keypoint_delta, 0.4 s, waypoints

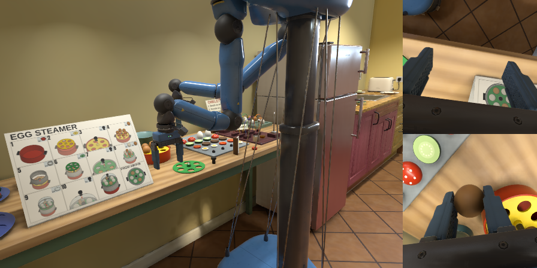R -138 303 1352, 1 100 -3, 13 -4 -99, 36. L -141 338 901, -1 100 -1, -77 -1 -64, 94. Base. Camera 446, -1 25 97, 100 5 0

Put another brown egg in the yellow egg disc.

R496501497502500496502500505 L497502498501500500501499500 B500564500
